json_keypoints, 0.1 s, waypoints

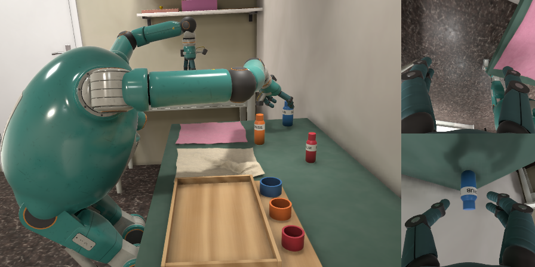R 718 93 880, 64 34 -69, -48 88 -1, 68, tips 0 -44 146, 12 42 146, -12 42 146. L 428 421 957, 0 0 -100, 0 -100 0, 126, tips 0 75 145, 12 -74 147, -12 -74 147. Base. Camera 119 -1075 1196, 21 93 -32, 97 -24 -4
{"right": {"points": [641.3, 51.6, 961.9, 739.5, 53.9, 880.1, 697.4, 131.5, 879.3], "thumb": [0.0, -43.5, 145.6], "index": [11.5, 41.9, 146.5], "middle": [-11.5, 41.9, 146.5]}, "left": {"points": [428.4, 421.1, 1077.4, 428.6, 348.1, 957.4, 428.4, 494.2, 957.4], "thumb": [0.0, 75.1, 145.4], "index": [11.5, -74.1, 146.5], "middle": [-11.5, -74.1, 146.5]}, "base": [0.0, 0.0, 0.000]}

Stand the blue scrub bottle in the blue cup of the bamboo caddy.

{"right": {"points": [647.8, 56.4, 956.9, 744.6, 61.4, 875.1, 705.4, 133.5, 874.4], "thumb": [0.0, -38.5, 145.6], "index": [11.5, 36.9, 146.5], "middle": [-11.5, 36.9, 146.5]}, "left": {"points": [428.5, 421.1, 1077.3, 428.6, 348.1, 957.3, 428.4, 494.2, 957.3]}, "base": [0.1, -0.2, 0.000]}
